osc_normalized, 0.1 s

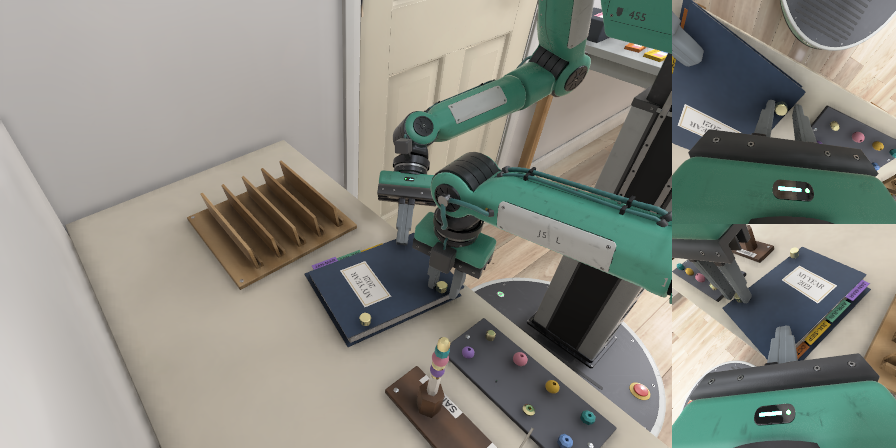R 386 -231 40, 65 52 -56, 62 -78 0, 0. L 416 -108 41, -1 0 -100, -22 97 0, 27. Base. Camera 851 152 617, -46 -58 -67, -77 64 -2

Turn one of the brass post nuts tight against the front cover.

[0.000, 0.000, 0.000, 0.000, 0.000, 0.000, 1.00, 0.002, -0.001, -0.004, 0.001, 0.002, 0.092, 0.51, 0.000, 0.000, 0.000]
